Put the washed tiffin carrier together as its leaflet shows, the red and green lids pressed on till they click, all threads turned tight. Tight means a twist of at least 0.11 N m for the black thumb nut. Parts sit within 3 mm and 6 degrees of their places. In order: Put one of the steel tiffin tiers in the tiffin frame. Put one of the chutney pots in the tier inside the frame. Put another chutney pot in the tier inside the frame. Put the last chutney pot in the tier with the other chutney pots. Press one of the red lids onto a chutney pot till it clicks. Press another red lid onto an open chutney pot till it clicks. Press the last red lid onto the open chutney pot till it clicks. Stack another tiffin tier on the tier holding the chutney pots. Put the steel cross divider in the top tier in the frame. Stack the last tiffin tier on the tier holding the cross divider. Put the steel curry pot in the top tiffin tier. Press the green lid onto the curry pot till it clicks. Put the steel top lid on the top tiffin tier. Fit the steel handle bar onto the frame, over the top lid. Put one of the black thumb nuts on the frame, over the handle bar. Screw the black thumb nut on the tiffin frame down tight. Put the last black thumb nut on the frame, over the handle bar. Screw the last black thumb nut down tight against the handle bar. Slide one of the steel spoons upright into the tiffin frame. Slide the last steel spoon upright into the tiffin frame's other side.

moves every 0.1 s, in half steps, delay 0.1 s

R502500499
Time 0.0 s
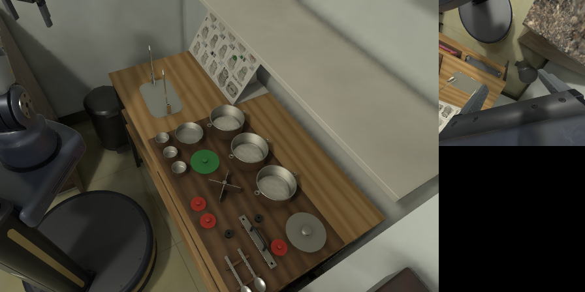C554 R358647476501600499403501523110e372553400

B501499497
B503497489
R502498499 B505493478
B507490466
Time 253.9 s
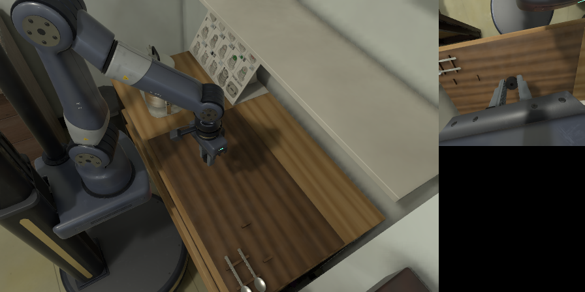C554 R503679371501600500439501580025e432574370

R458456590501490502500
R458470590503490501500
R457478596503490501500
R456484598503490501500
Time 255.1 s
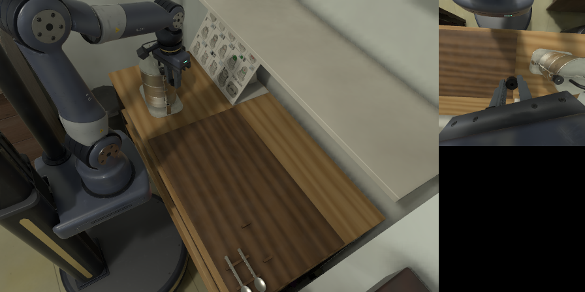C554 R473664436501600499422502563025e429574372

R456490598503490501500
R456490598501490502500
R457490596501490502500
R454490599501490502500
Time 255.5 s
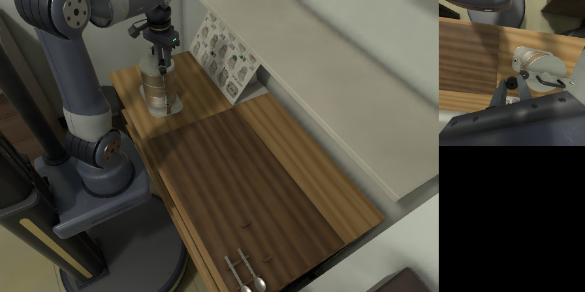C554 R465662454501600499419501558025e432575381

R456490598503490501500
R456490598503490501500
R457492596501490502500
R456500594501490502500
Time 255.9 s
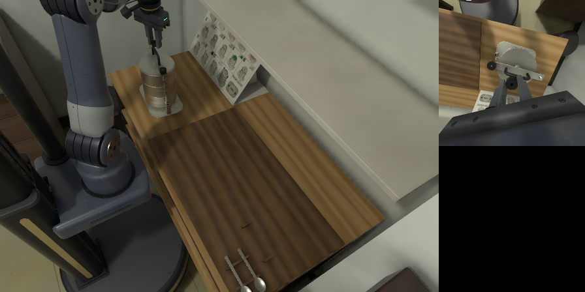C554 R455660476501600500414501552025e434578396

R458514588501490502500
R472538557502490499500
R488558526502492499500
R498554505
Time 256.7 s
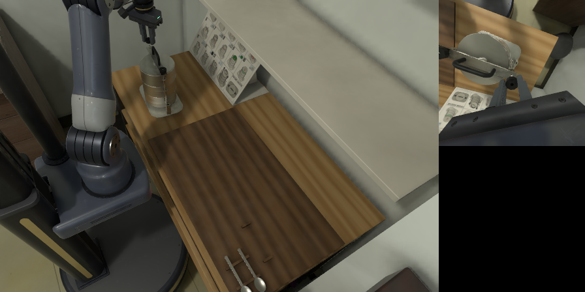C554 R446673495501600500410501544025e434586415

hold
hold
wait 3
R500498496
hold
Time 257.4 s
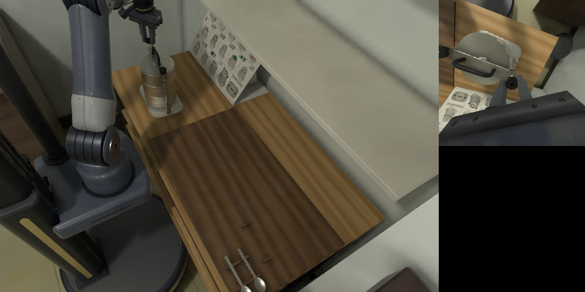C554 R446673495501600500410501543025e434586415

hold
R501498497
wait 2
R498502496501500502500
R497506495
R498508496
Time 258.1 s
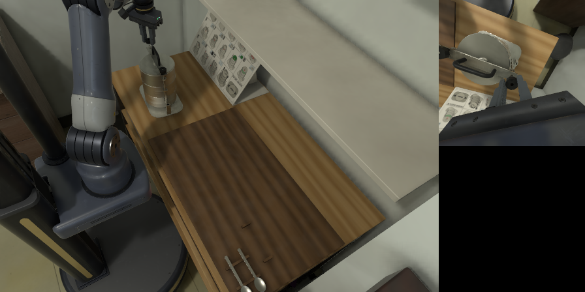C554 R446673495500600500410500543025e434586415

R499508498
R501510497
R501510497
R501510497
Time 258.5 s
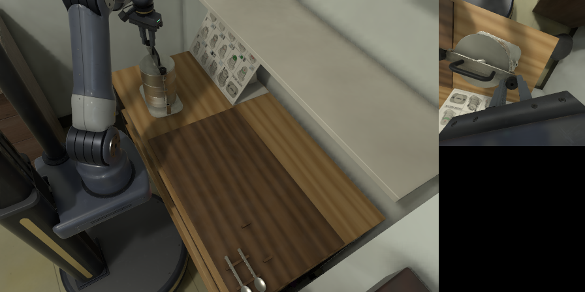C554 R446676494500600500410500543025e434586415

R500512496
R500496496
R500488496
hold
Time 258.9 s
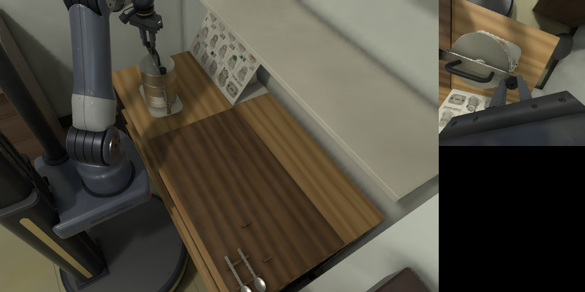C554 R446677495500600501410500543025e434586415

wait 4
R501502497
hold
hold
R500502496
hold
hold
hold
R500504496
R500502496
hold
hold
hold
R500504496
hold
R501506497
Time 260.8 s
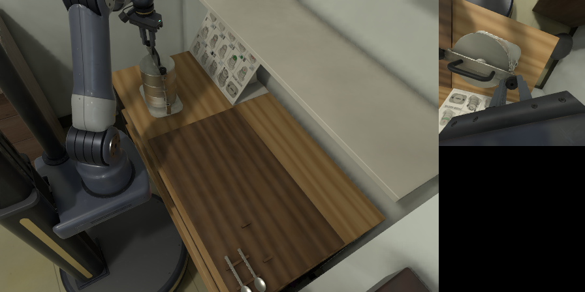C554 R446676495500600501410500543025e434586415

R501504497
hold
R501500497
R499502498
R499504498
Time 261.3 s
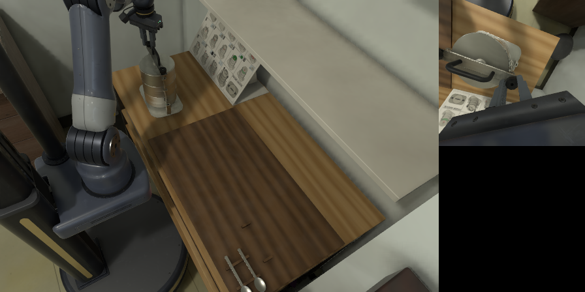C554 R446677495500600501410500543025e435587416

R501504497
R501502497
R500502496
R501504497498500501500
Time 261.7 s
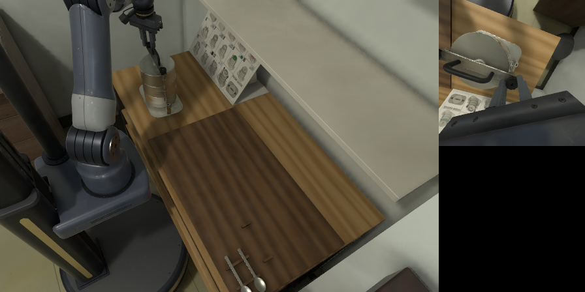C554 R446678495501600500410500543025e434587416

hold
R501506497
R501504497497502499500
hold
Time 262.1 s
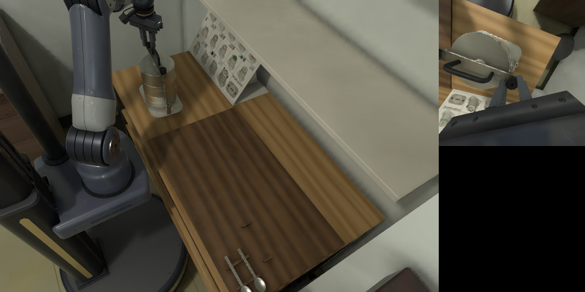C554 R446678495501600500410501543025e434587416

hold
R501502497
R501498497500500500500
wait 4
R501498497500506500500
R501500497500540500500
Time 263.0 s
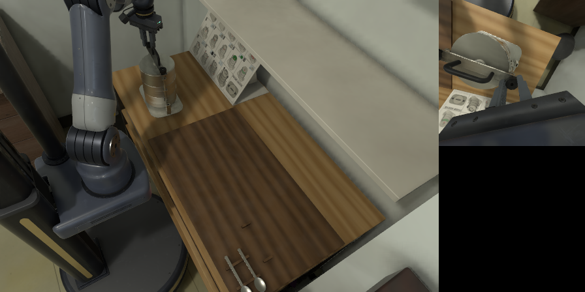C554 R446678495501600499410501543025e434587416

R501502497500576500500
R501502497500590500500
R501502497498594501500
R501502497499594503500
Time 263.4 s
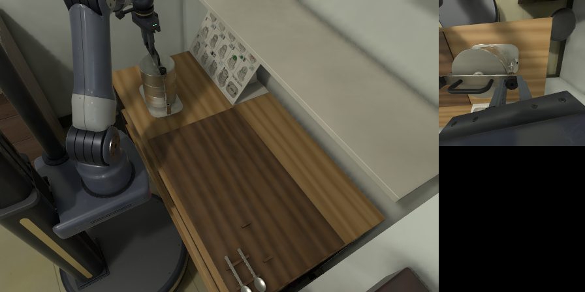C554 R446678495501600500440501580025e434587416

R501502497501596502500
R501502497500594500500
R501500497498594501500
R501500497499594503500
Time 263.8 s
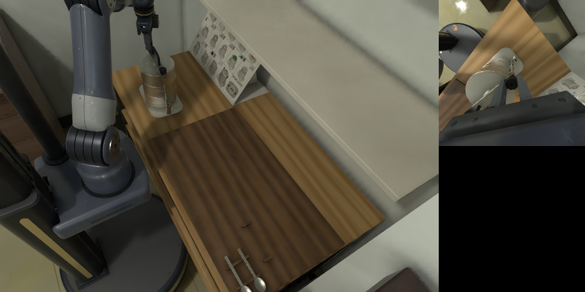C554 R446678495500600499507501600025e435587417

R501500497501594502500
R501502497500580500500
R501502497500556500500
R501502497501536502500
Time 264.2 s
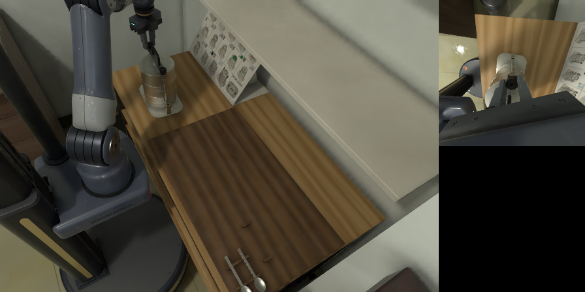C554 R446678495500600500568500573025e435587417

R501500497500532500500
R501500497500530500500
R501502497499530503500
R501502497498536501500
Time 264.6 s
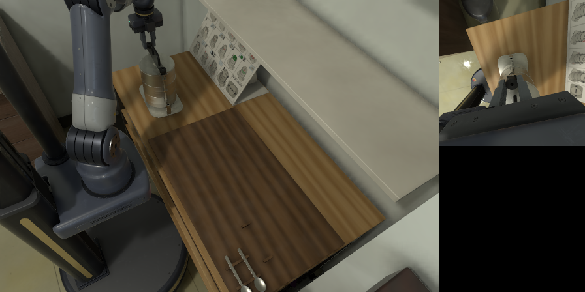C554 R446678495500600500585500553025e435587416

R501500497500560500500
R501500497501576502500
R501500497499552503500
hold
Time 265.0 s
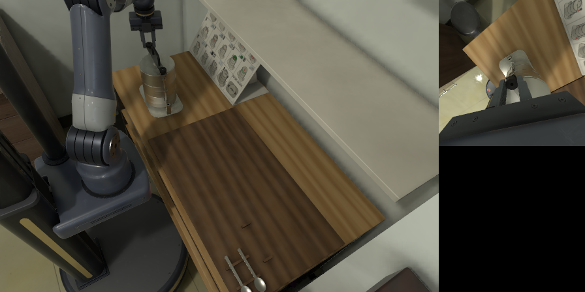C554 R446678495500600500599500514025e435587416

hold
R498500496501500502500
hold
hold
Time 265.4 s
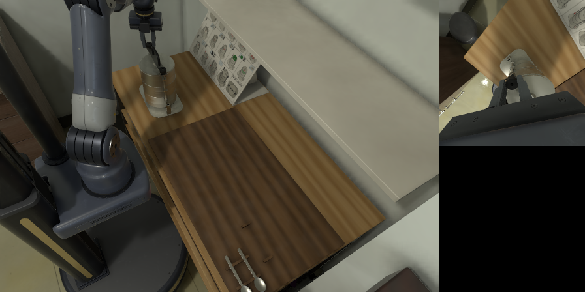C554 R446678495500600500600500505025e435587416

R501498497500500500500
hold
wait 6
R501498497500500500510
R501500497500498500508
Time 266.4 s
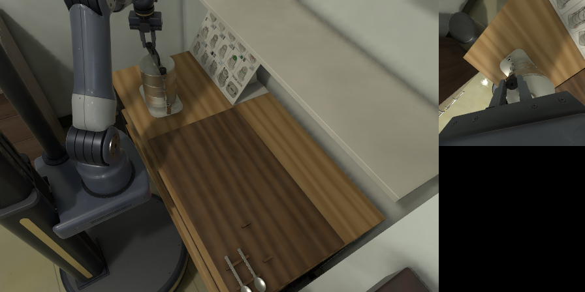C554 R446678495500600500600500505026e435587416

R499500498501490502500
R499500498499454503500
R499500498500416500500
R499500498502398499500
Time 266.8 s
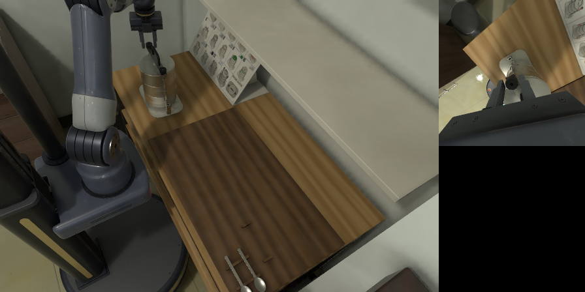C554 R446678495499600500596501529033e435587416

R500498496502392499500
R501498497500392500500
R501498497499390498500
R501498497501392497500
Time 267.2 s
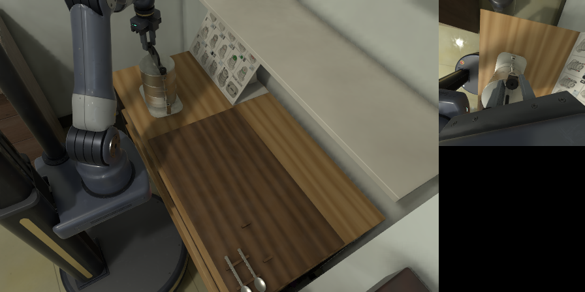C554 R446678495499600499544501590033e435587417

R499498498502392499500
R499498498500392500500
R501500497500394500500
R501500497500392500500
